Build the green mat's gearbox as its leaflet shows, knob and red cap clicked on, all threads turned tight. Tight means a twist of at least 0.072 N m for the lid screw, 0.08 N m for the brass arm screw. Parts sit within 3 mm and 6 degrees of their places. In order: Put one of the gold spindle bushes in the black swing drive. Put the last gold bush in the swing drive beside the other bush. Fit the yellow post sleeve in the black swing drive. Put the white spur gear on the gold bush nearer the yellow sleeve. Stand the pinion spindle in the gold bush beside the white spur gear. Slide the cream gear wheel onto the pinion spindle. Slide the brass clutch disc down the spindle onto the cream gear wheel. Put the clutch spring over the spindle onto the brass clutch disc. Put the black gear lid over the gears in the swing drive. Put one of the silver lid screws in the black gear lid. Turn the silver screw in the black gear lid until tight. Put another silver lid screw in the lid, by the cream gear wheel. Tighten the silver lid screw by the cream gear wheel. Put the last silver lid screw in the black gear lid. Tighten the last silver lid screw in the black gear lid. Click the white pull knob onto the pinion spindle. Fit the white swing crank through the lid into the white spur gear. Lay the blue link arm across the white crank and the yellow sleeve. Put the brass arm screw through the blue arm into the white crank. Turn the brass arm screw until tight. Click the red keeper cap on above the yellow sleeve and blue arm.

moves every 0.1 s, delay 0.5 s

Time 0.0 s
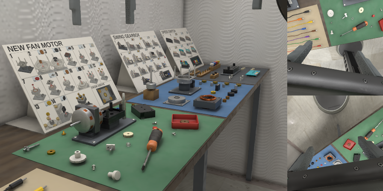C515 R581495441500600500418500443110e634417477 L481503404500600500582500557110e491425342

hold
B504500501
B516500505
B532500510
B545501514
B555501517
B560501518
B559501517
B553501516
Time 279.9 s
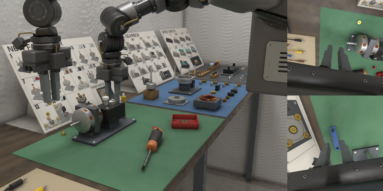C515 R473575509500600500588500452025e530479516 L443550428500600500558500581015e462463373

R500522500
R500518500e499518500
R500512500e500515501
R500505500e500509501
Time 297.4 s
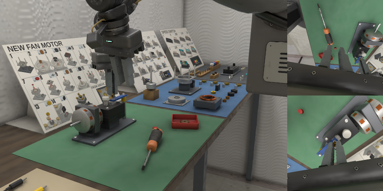C515 R477558472500600500413500450007e527457496 L490538421513596524427493568018e464458346

L500500494495520503500
L500500497498509501500
R500499499 L500500499
hold
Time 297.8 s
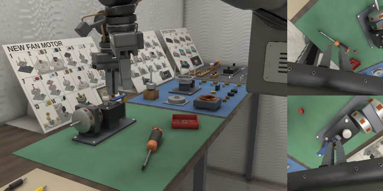C515 R477558472500600500413500450007e527457496 L491539415504600508489493599018e465452355

hold
hold
R501502501
R501503501
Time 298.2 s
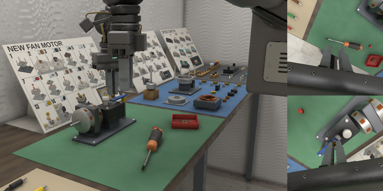C515 R477558472500600500413500450007e527457496 L491539412500600500522500598018e466449360

R500504501
hold
R500502500
hold
R501501500
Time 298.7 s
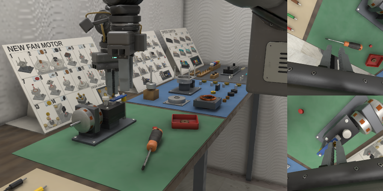C515 R477558472500600500413500450007e527456496 L491539412500600500522500598018e466449360

R500501500
R500502500
R500502500
R500502500
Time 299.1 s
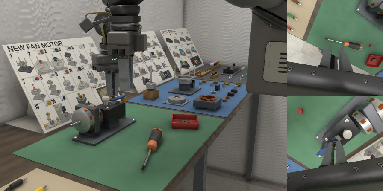C515 R477559472500600500413500450007e527457496 L491539412500600500522500598018e466449360

R500503500
R500503500
hold
R500501500
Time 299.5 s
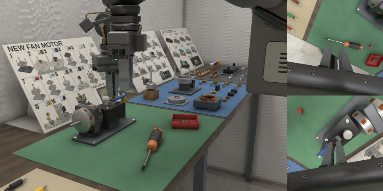C515 R477560472500600500413500450007e527458496 L491539412500600500522500598018e466449360

hold
hold
R501502500500522500500e498512508
R501502500500543500500
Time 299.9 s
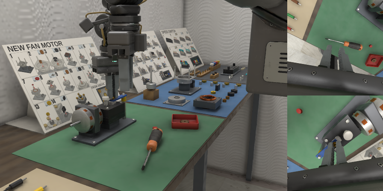C515 R477561472500600500413500450007e527458496 L491539412500600500522500598018e466449360

R501502500500558500500
R501502501500560500500
R500502500500562500500
R500502500500561500500
R500502500500561500500
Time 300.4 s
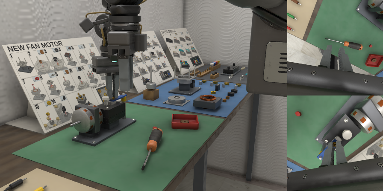C515 R477561472500600500406500465007e527459497 L491539412500600500522500598018e466449360

R500502500500561500500
R500502500500561500500
R500502500500562500500e500507504
R500502500500561500500e500500500
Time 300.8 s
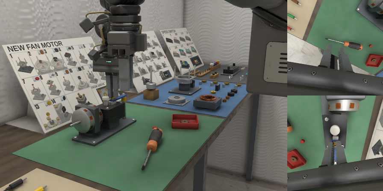C515 R477561472500600500408500540007e526465501 L491539412500600500522500598018e466449360

R500502500500561500500e500497499
R500502500500561500500e500502501
R499502500500561500500e500501500
R499502500500561500500
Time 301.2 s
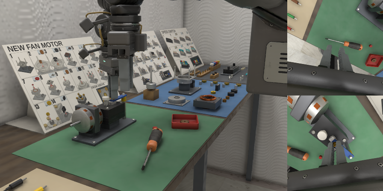C515 R477561472500600500463500593007e526471503 L491539412500600500522500598018e466449360

R499502500500562500500e500499499
R499502500500562500500
R499502501500561500500e500498499
R499502501500561500500e500499499
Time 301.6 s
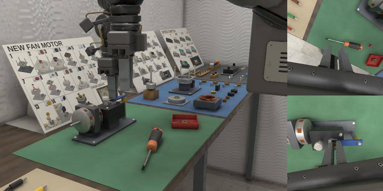C515 R477561471500600500540500592007e526471503 L491539412500600500522500598018e466449360

R499502501500561500500e500499499
R499502501500561500500e500500500
R499502501500561500500e499502499
R499502501500560500500e499502499
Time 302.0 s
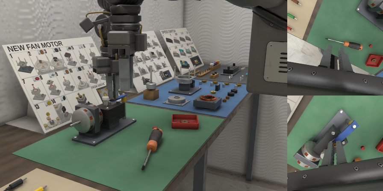C515 R477561471500600500593500536007e525472503 L491539412500600500522500598018e466449360

R500502501500561500500e499502499
R500502501500561500500e500502501
R500502501500561500500e500500500
R500502501500561500500
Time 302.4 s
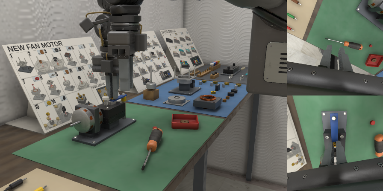C515 R477561471500600500591500459007e526471503 L491539412500600500522500598018e466449360

R500502501500557500500e499506501
R500502501500539500500
hold
R500502501500505500500
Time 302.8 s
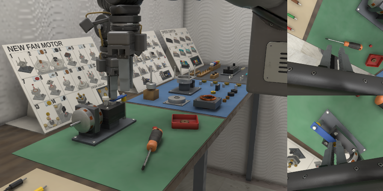C515 R477561471500600500536500407007e525471503 L491539412500600500522500598018e466449360

hold
hold
hold
R500500500
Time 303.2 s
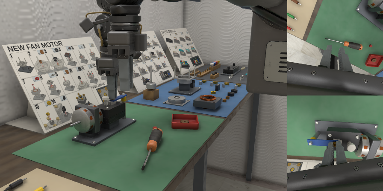C515 R477561472500600500474500403007e525473503 L491539412500600500522500598018e466449360

hold
hold
hold
R500500500500500500511
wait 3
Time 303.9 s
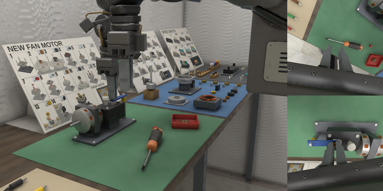C515 R477561472500600500472500404007e525473504 L491539412500600500522500598018e466449360

R500500501500492500500
R500501501500472500500
R500501501500453500500
R500500500500442500500e501487495
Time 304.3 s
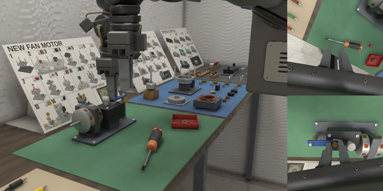C515 R477561472500600500472500404018e525473503 L491539412500600500522500598018e466449360

R500499500500440500500
R500499500500440500500e502483493
R501499499500440500500
R501500500500440500500
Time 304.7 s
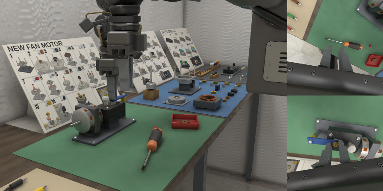C515 R477561472500600500493500400018e525472503 L491539412500600500522500598018e466449360

R500500500500440500500
R500500500500440500500
R500499500500440500500e501492495
R500499500500440500500e500496497
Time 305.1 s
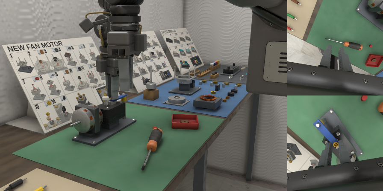C515 R477561472500600500565500424018e526467501 L491539412500600500522500598018e466449360

R500499500500441500500e500501501
R500500500500440500500e500502502
R501500500500440500500
R500500501500440500500e500500501
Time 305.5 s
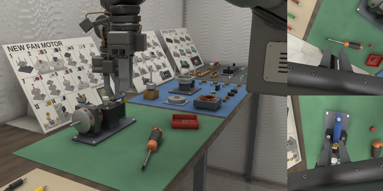C515 R477561472500600500600500492018e526463498 L491539412500600500522500598018e466449360

R501499500500441500500e500501502
R500500499500440500500
R500500500500440500500e500500500
R500500500500440500500e500501501
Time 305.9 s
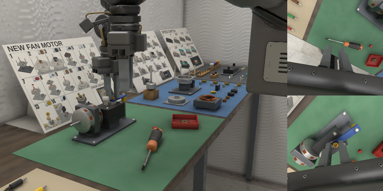C515 R477561472500600500577500564018e526462498 L491539412500600500522500598018e466449360

R501500500500441500500e500502502
R500500501500441500500e501498500
R500499500500440500500e500500500
R500499500500440500500e500499500
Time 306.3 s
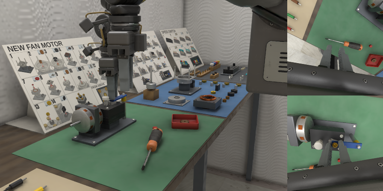C515 R477561472500600500509500600018e526461498 L491539412500600500522500598018e466449360

R501500499500440500500e500501501
R501500500500440500500e500501501
R500500500500440500500
R500500501500440500500
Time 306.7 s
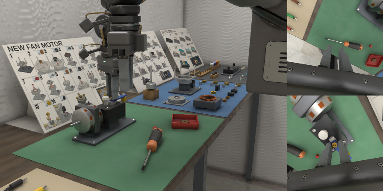C515 R477561472500600500437500578018e526462498 L491539412500600500522500598018e466449360

R500500500500448500500e501492493
R501500499500468500500
hold
R500500501
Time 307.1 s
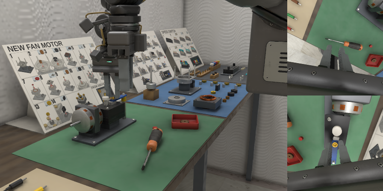C515 R477561472500600500401500511018e526462498 L491539412500600500522500598018e466449360

R500500501500500500482
hold
hold
hold
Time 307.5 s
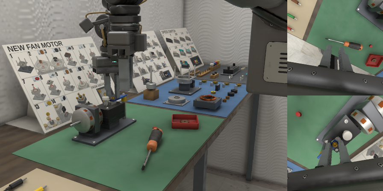C515 R477561471500600500411500455018e527459496 L491539412500600500522500598018e466449360

R500500500500509500500
R500500500500529500500
R500500500500547500500
R499500500500558500500
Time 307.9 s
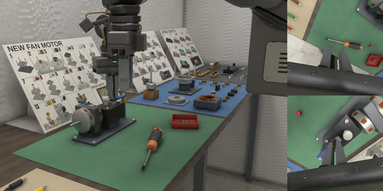C515 R477561472500600500411500454007e527459496 L491539412500600500522500598018e466449360

R499500500500559500500
R499500500500560501500
R499500500500560501500
R499500500500560501500
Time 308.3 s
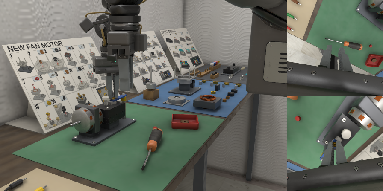C515 R477561472500600500403500475007e527460497 L491539412500600500522500598018e466449360

R499500499500560500500
R499500499500560500500e499511504
R500500500500559500500e500505503
R499500500500559501500e500500501
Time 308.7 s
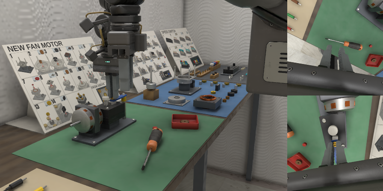C515 R477561472500600500414500550007e526465500 L491539412500600500522500598018e466449360

R500500500500560501500e500500501
R500500500500560500500e500498499
R500500500500560500500
R500500500500560500500e499502499
